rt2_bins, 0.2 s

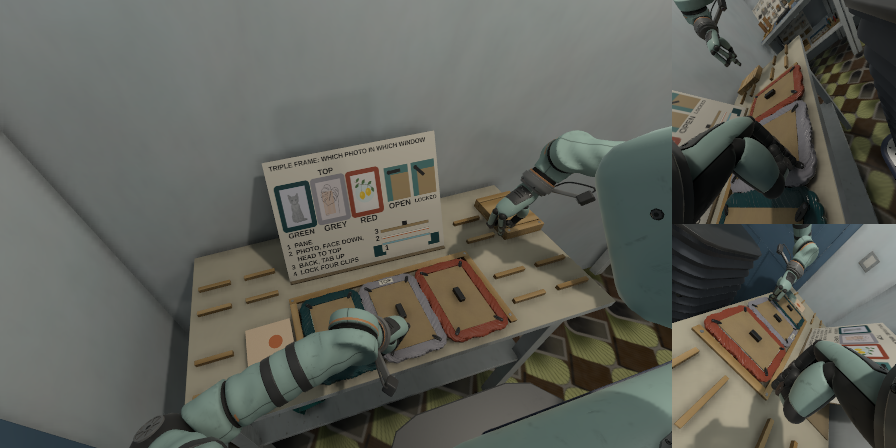R 456 -262 115, 0 0 -100, 1 100 0, 0, tips 18 37 68, 15 39 104, 5 36 63. L 317 56 29, 0 0 -100, -47 88 0, 0, tips 18 -38 67, 15 -39 104, 5 -37 63. Base. Camera 82 198 659, 69 -14 -71, -27 -96 -7

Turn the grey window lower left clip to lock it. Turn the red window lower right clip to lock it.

0 128 128 128 128 128 128 255 128 128 128 128 128 128 128 128 128 127 127 128 128 128 128 255 128 128 128 128 128 128 128 128 128 128 128 128
